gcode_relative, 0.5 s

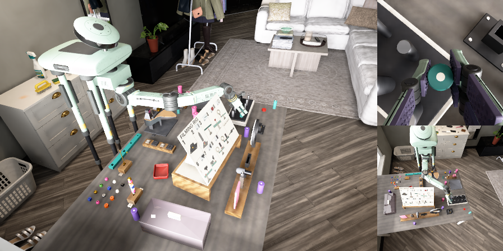R 938 303 97, 42 35 -84, 65 -76 1, 23. Base. Camera 1183 -1060 1063, -35 70 -62, 92 39 -6

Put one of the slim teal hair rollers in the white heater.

G91 G1 X0.7 Y0.2 Z-10.8 A0.0 B0.1 C0.2 S14.9
